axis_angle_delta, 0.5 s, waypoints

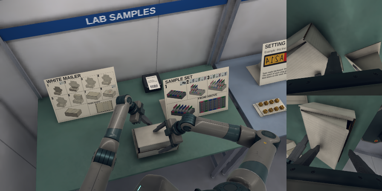R 515 -159 114, 15 50 -85, -99 1 -17, 111. L 653 -146 72, -20 -50 -84, 93 -37 0, 0. Base. Camera 13 33 1292, 57 -13 -81, -24 -97 -2

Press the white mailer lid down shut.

right position: -0.6 0.0 -2.6; rotation: -0.09 0.98 0.19 0.7; gripper: 11.0
left position: 0.0 0.0 0.0
base: 0.0 0.0 0.0
